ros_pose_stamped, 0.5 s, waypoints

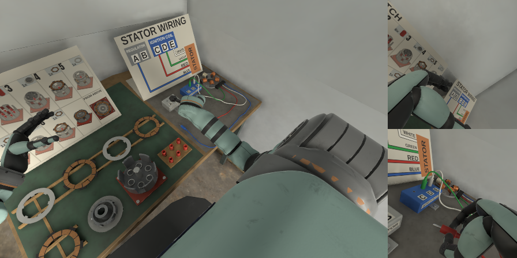R 460 -410 43, 37 -7 -93, 14 -98 13, 1, tips 15 28 90, 16 48 92, 5 37 55. L 470 44 286, -4 -98 17, -99 6 10, 81, tips 13 10 103, 18 -89 104, 3 -89 105. Base. Camera 85 -48 633, 40 -39 -83, -65 -76 5
right_pose: {position: {x: 0.4602, y: -0.4101, z: 0.0428}, orientation: {x: 0.978, y: 0.082, z: 0.186, w: 0.051}}
right_gripper: {position: 0.0015}
right_thumb: {thumb_x: 0.0148, thumb_y: 0.0283, thumb_z: 0.0900}
right_index: {index_x: 0.0157, index_y: 0.0479, index_z: 0.0916}
right_middle: {middle_x: 0.0055, middle_y: 0.0368, middle_z: 0.0547}
left_pose: {position: {x: 0.4701, y: 0.0440, z: 0.2856}, orientation: {x: 0.467, y: -0.441, z: 0.500, w: 0.580}}
left_gripper: {position: 0.0806}
left_thumb: {thumb_x: 0.0127, thumb_y: 0.0103, thumb_z: 0.1033}
left_index: {index_x: 0.0178, index_y: -0.0890, index_z: 0.1043}
left_middle: {middle_x: 0.0034, middle_y: -0.0895, middle_z: 0.1053}
base: {forward: 0.0000, left: 0.0000, turn_left: 0.000}

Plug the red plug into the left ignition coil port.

right_pose: {position: {x: 0.4938, y: -0.4236, z: 0.0686}, orientation: {x: 0.936, y: 0.298, z: 0.029, w: 0.184}}
right_gripper: {position: 0.0000}
right_thumb: {thumb_x: 0.0151, thumb_y: 0.0335, thumb_z: 0.0880}
right_index: {index_x: 0.0167, index_y: 0.0418, index_z: 0.0886}
right_middle: {middle_x: 0.0055, middle_y: 0.0378, middle_z: 0.0527}
left_pose: {position: {x: 0.4701, y: 0.0438, z: 0.2855}, orientation: {x: 0.467, y: -0.442, z: 0.501, w: 0.580}}
base: {forward: 0.0001, left: 0.0001, turn_left: 0.000}
